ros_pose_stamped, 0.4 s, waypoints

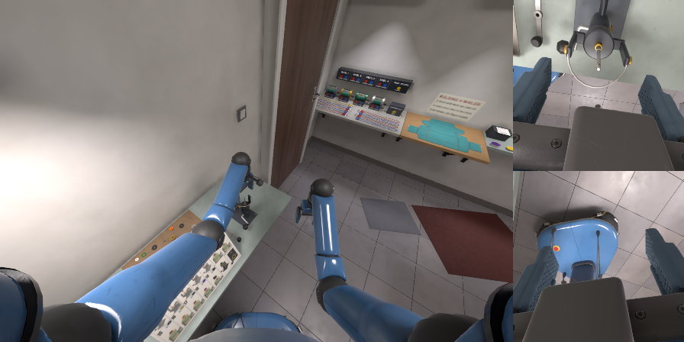R 508 -224 233, 0 0 -100, 0 -100 0, 94. L 640 75 240, 0 0 -100, 81 -58 0, 94. Base. Camera 111 2 962, 69 2 -72, 2 -100 0
right_pose: {position: {x: 0.5076, y: -0.2244, z: 0.2333}, orientation: {x: -1.000, y: 0.000, z: 0.000, w: 0.000}}
right_gripper: {position: 0.0940}
left_pose: {position: {x: 0.6402, y: 0.0754, z: 0.2397}, orientation: {x: 0.889, y: 0.457, z: 0.000, w: 0.001}}
left_gripper: {position: 0.0940}
base: {forward: 0.0000, left: 0.0000, turn_left: 0.000}

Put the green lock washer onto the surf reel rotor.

left_pose: {position: {x: 0.6339, y: 0.1024, z: 0.2384}, orientation: {x: 0.889, y: 0.457, z: 0.000, w: 0.001}}
left_gripper: {position: 0.0540}
base: {forward: 0.0001, left: 0.0000, turn_left: 0.000}
